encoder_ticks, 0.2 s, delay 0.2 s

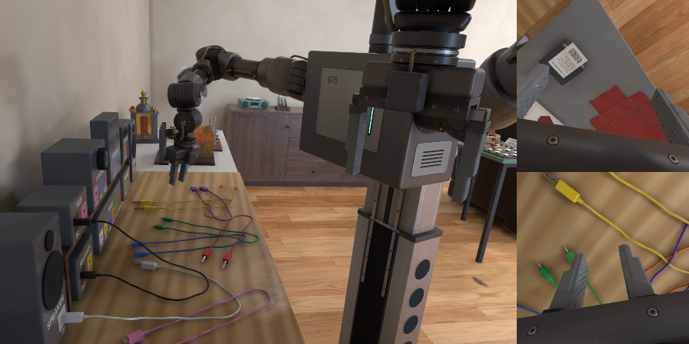R joints 109 71 -131 125 -72 -19 21, 376 -496 121, 11 -19 -98, -86 -50 0, 35. L joints 152 50 -133 117 -83 37 165, 414 397 413, -1 0 -100, -34 94 0, 110. Torso joints 781. Base. Camera 768 669 534, -49 -82 -29, -86 50 6
3292,2857,553,3467,1231,1829,2283,35,3780,2616,540,3378,1098,2464,3921,110,781,0,0,2048

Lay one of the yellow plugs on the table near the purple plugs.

3289,3115,589,3389,1208,1867,2067,35,3780,2616,541,3379,1098,2463,3922,110,781,0,0,2048
